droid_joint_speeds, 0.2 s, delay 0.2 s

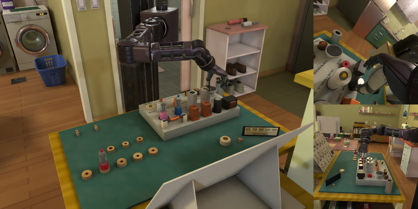R joints 86 80 -85 109 102 -56 -22, 452 -288 158, 1 -1 -100, 69 72 0, 51, tips 12 7 104, 20 71 105, 5 71 105, -8 34 51, -18 33 46. Torso joints 624. Base. Camera 733 -1270 640, -44 75 -49, 87 49 -4

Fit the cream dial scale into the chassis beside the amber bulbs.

[0.11, -0.31, -0.12, -0.16, -0.95, -0.16, 1.65, 0.37, 0.000, 0.000, 0.000, 0.000, 0.000, 0.000, 0.000, 0.000, 0.000, 0.000, 0.000, 0.007, 0.000, 0.000, 0.000, -0.002, 0.000, 0.000, 0.00]
